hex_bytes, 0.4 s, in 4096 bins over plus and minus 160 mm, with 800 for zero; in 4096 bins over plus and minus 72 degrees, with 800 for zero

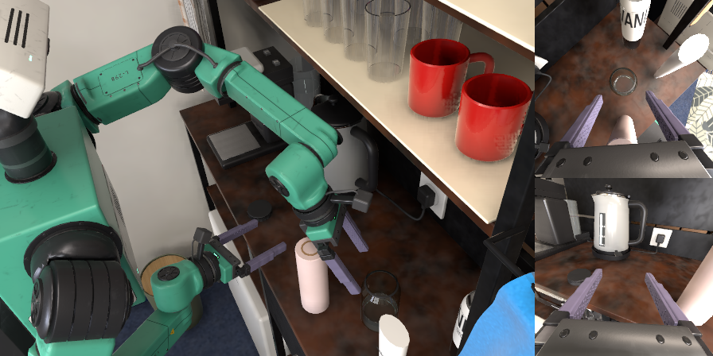R -95 789 676, 74 21 64, 65 0 -76, 80. L 74 710 525, 41 90 -12, -28 0 -96, 80. Camera 864, -8 68 73, 99 12 0

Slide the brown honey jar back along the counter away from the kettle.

8007FA8008008008000067247FA6EC800800800000
